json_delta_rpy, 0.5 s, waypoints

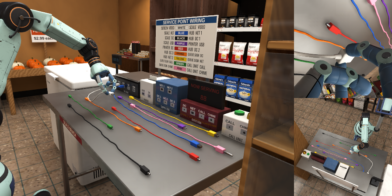R 489 -14 884, 14 -57 -81, 21 -78 59, 24, tips 0 28 103, 15 4 144, -16 5 144. Base. Camera 40 -943 1153, 56 78 -28, 81 -59 1

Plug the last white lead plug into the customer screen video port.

{"arm": {"position": {"x": 50.6, "y": 182.0, "z": 4.7}, "rotation": {"roll": 0.4, "pitch": 0.0, "yaw": 32.8}, "grip": 0.07, "thumb": {"thumb_x": 0.0, "thumb_y": 0.0, "thumb_z": -0.6}, "index": {"index_x": -19.6, "index_y": -2.4, "index_z": -9.8}, "middle": {"middle_x": 20.7, "middle_y": -2.6, "middle_z": -10.0}}, "base": {"forward": 0.2, "left": 0.0, "turn_left": 0.0}}
